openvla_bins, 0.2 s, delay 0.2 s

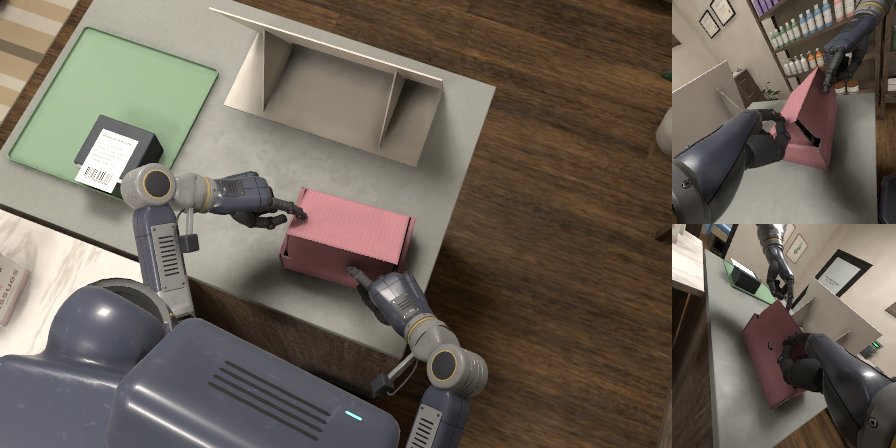R 68 128 1139, -18 4 98, -49 -87 -5, 0, tips 33 78 94, 30 110 121, 5 40 64, -10 37 59, -22 38 55. L -118 0 1161, 30 44 85, -91 41 11, 0, tips 32 -78 94, 29 -109 122, 5 -40 64, -10 -38 59, -22 -38 55. Base. Camera 2096, 0 -34 -94

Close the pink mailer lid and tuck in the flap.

128 128 132 128 128 128 0 128 128 128 127 128 128 128 128 128 128 128 128 128 128 128 127 130 129 130 127 126 0 128 128 128 128 128 128 128 128 128 128 128 128 128 128 128 128 128 128
